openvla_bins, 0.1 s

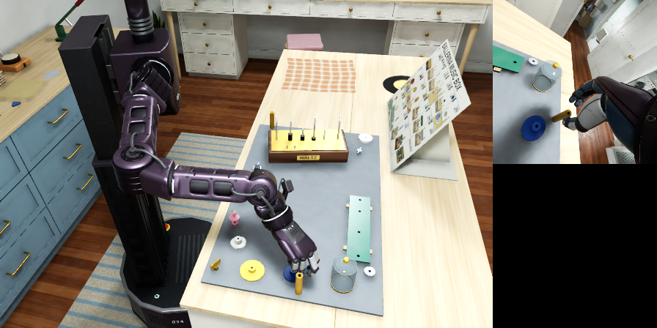R 116 216 862, 5 77 64, 73 42 -55, 28, tips 12 19 105, 20 59 105, 6 60 105, -8 34 55, -18 33 50. Base. Camera 1704, -5 -77 -64

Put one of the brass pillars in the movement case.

128 129 127 128 128 128 88 128 128 128 128 128 128 128 128 128 128 128 128 128 128 128 128 128 128
